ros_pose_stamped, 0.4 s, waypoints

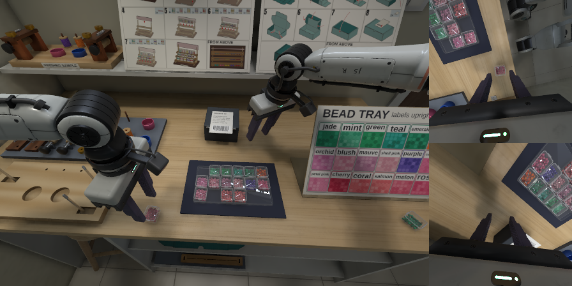R 590 -139 67, 19 10 -98, -46 89 0, 51. L 341 167 68, 0 0 -100, -99 16 0, 51. Base. Camera 150 1 482, 69 1 -72, 1 -100 0
right_pose: {position: {x: 0.5897, y: -0.1387, z: 0.0670}, orientation: {x: -0.236, y: 0.966, z: 0.025, w: 0.106}}
right_gripper: {position: 0.0508}
left_pose: {position: {x: 0.3411, y: 0.1670, z: 0.0683}, orientation: {x: -0.648, y: 0.761, z: 0.000, w: 0.001}}
left_gripper: {position: 0.0507}
base: {forward: 0.0000, left: 0.0000, turn_left: 0.000}

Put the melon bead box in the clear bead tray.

right_pose: {position: {x: 0.6571, y: -0.1537, z: 0.0691}, orientation: {x: 0.137, y: 0.980, z: -0.021, w: 0.142}}
left_pose: {position: {x: 0.3413, y: 0.1671, z: 0.0684}, orientation: {x: -0.649, y: 0.761, z: -0.002, w: 0.001}}
base: {forward: -0.0001, left: 0.0000, turn_left: 0.001}
